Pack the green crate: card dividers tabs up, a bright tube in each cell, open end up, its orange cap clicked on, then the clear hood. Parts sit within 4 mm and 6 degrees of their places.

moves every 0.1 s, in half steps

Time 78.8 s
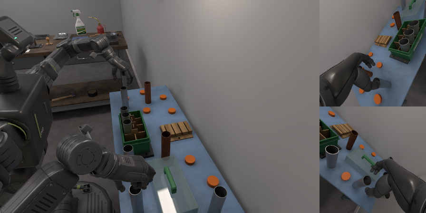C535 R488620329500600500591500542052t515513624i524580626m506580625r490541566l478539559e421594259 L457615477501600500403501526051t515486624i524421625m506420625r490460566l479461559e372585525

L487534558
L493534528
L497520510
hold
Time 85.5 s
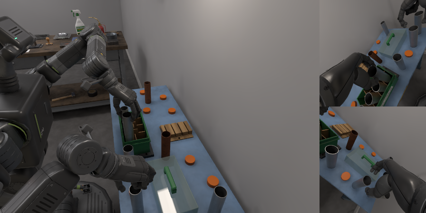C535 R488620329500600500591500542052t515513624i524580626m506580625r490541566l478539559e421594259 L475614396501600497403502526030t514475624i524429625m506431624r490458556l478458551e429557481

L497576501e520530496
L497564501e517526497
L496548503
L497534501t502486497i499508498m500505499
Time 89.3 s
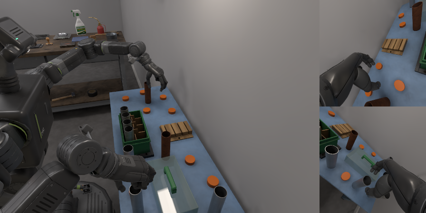C535 R488620329500600500591500542052t515513624i524580626m506580625r490541566l478539559e421595259 L502624479500600499408501538057t515489624i524418625m506417625r490460566l479461560e407582514

L533518614503504499500e513522497
L533524610501506498500e520522492
L532536607501506498500e531524486
L529560595e532538485
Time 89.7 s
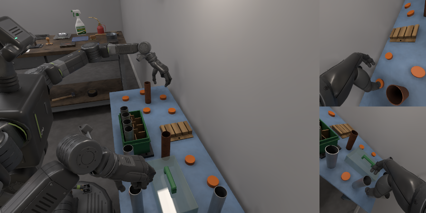C535 R488620329500600500591500542052t515513624i524580626m506580625r490541566l478539559e421594259 L509629498500600499409501541057t515489624i524418625m506417625r490460566l479461560e410586513

L523580576503502499500e532546485
L516588550e527548486
L506578528503502499500e518540491
L501554512
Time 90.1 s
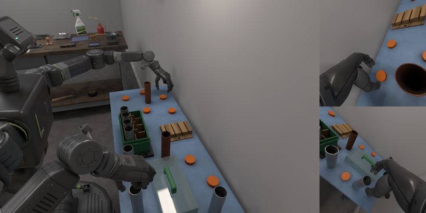C535 R488620329500600500591500542052t515513624i524580626m506580625r490541566l478539559e421594259 L513645510500600500410500543057t515489624i524418625m506417625r490460566l479461560e415595510

L498524504
hold
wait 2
L498498499
hold
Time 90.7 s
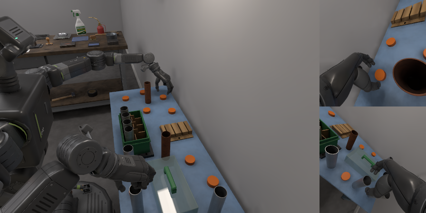C535 R488620329500600500591500542052t515513624i524580626m506580625r490541566l478539559e421594259 L513649510501600500410501543057t515489624i524418625m506417625r490460566l479461560e416597510

L497498496
hold
hold
hold
R499512502
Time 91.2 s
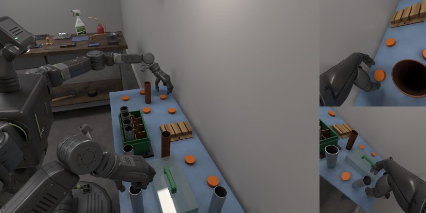C535 R488620329500600500591500542052t515513624i524580626m506580625r490541566l478539559e421594259 L513649510501600500410501543057t515489624i524418625m506417625r490460566l479461560e415597510

R498528504
R498538504
R497536501t500503500i500497500m500497500
R497534501t500508500i500491500m500492500
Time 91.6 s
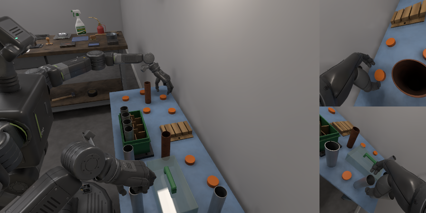C535 R488626330500600500591500542050t515514624i524579626m506579625r490541566l478539559e420595258 L513649510501600500410501543057t515489624i524418625m506417625r490460566l479461560e415597510

R497530501t500512500i500488500m500488500
R497518501t500504500i500499500m500496500
Rt500505499i499497499m500498499r500500499l501501499
Rt501512497i499494498m500495498r500500497l501501498
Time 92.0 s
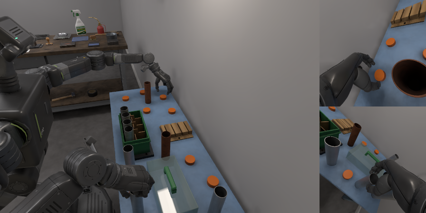C535 R488630330500600500591500542035t515522624i524572625m506572625r490541566l479539559e419595258 L513649510501600500410501543057t515489624i524418625m506417625r490460566l479461560e415597510

R498498499t501519496i499490498m500491497l501500497
Rt501517496r500500497l501500497
Rt501518496i499490498m500490497r500500497
Rr500500497l500500498
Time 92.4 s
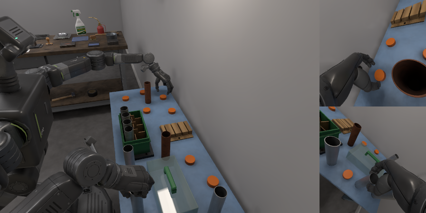C535 R488631330500600500591500542031t515524624i524569625m506570625r490541562l479539556e418595258 L513649510501600500410501543057t515489624i524418625m506417625r490460566l479461560e415597510

R497484501r500500497l500500498
R497460501l500500498
R499428502501498498500t502519495r500501497l500501498
R499402506
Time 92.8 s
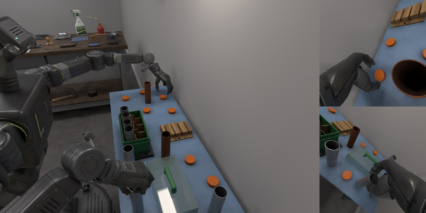C535 R488624330500600500591500542031t515524624i524569625m506570625r490541559l479540553e420595258 L513649510501600500410501543057t515489624i524418625m506417625r490460566l479461560e415597510

R497388519500494500500
R496390536500490500500r499501498l500501499e568476529
R497402556500486500500e575466539 Le501498498
R496416576500482500500
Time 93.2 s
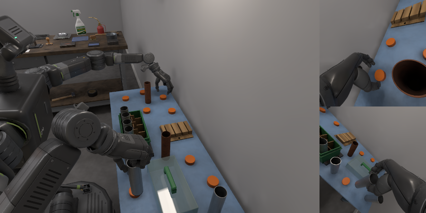C535 R488606335500600500589500546031t515524624i524569625m506570625r490542557l478541552e432591263 L513649510501600500410501543057t515489624i524418625m506417625r490460566l479461560e415597510

R495434591500478500500
R494448602500474500500
R494460608500472500500
R493466610500472500500e572464571
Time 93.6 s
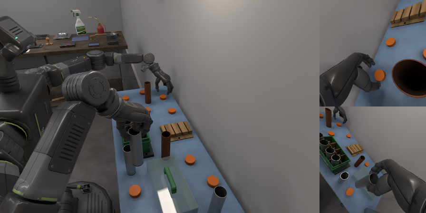C535 R488594353500600500580500560031t515524624i524569625m506570625r490542556l478541551e448584276 L513649510501600500410500543057t515489624i524418625m506417625r490460566l479461560e415597510

R494470608500472500500e564464574
R494470608501472498500e559468580
R495474611501472498500e557472584
R495480611501472498500e552476585
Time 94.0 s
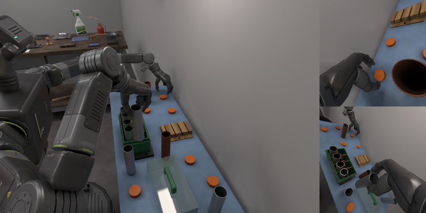C535 R487587378500600500565500576031t515524624i524569625m506570625r490542556l478541551e460577291 L513649510501600500410501543057t515489624i524418625m506417625r490460566l479461560e415596510

R495500606502472501500e543486581
R494528595502474501500
R494550571501482498500
R498558537501490498500
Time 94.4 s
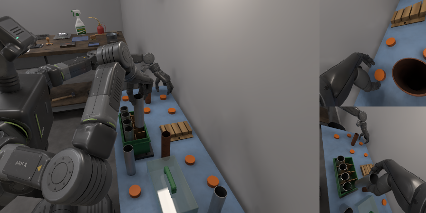C535 R487592397500600500551500586031t515524624i524569625m506570625r490542556l478541551e468577305 L513649510501600500410501543057t515489624i524418625m506417625r490460566l479461560e415597510

R497546510
R497524496
R497504496
hold
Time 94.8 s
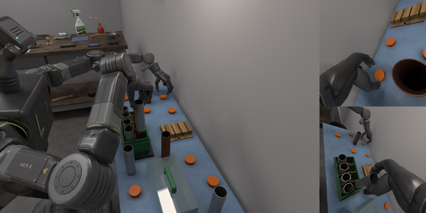C535 R487598399500600500550500587031t515524624i524569625m506570625r490542556l478541551e469580305 L513649510501600500410501543057t515489624i524418625m506417625r490460566l479461560e415597510

hold
hold
hold
R498496495
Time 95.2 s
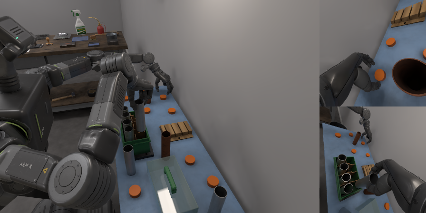C535 R487598399500600500550500587031t515524624i524569625m506570625r490542556l478541551e469580305 L513649510501600500410501543057t515489624i524418625m506417625r490460566l479461560e415597510

hold
R500496496
R499498497
hold
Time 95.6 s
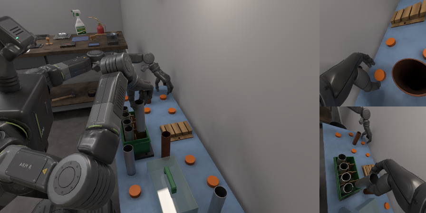C535 R487598398500600500550500587031t515524624i524569625m506570625r490542556l478541551e469580305 L513649510501600500410501543057t515489624i524418625m506417625r490460566l479461560e415597510

hold
R497518496
R497540496
R497562496
